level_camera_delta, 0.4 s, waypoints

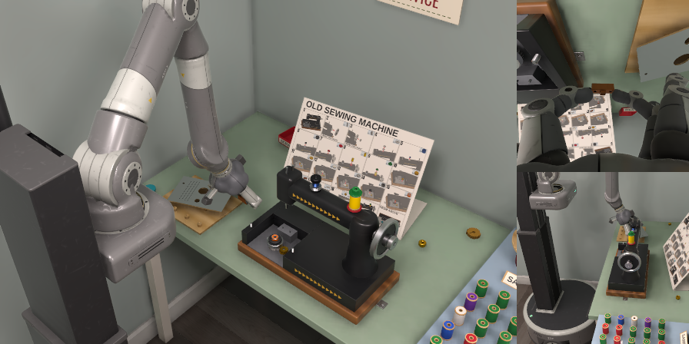R -69 1220 1431, 30 88 36, -70 -6 72, 30, tips 0 -28 158, 30 111 168, 0 25 160, -30 101 173. Base. Camera 1321, -1 62 79, 100 2 0

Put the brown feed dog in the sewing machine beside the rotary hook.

R547489422500497501485t500504499i500501499m500495498r500500500 B500500500
